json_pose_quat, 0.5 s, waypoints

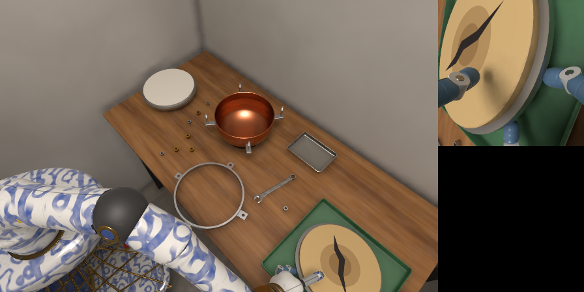R 688 -352 814, 71 4 -71, -71 -1 -71, 70, tips 0 -43 147, 37 22 146, -36 21 147. Base. Camera 488 -382 1642, 13 54 -83, 94 -34 -7
{"arm": {"position": [0.688, -0.352, 0.814], "rotation": [0.282, -0.663, 0.643, -0.259], "gripper": 0.070, "thumb": [0.000, -0.043, 0.147], "index": [0.037, 0.022, 0.146], "middle": [-0.036, 0.021, 0.147]}, "base": [0.000, 0.000, 0.000]}

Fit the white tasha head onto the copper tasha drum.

{"arm": {"position": [0.677, -0.353, 0.843], "rotation": [0.301, -0.655, 0.637, -0.275], "index": [0.038, 0.022, 0.146], "middle": [-0.037, 0.021, 0.146]}}
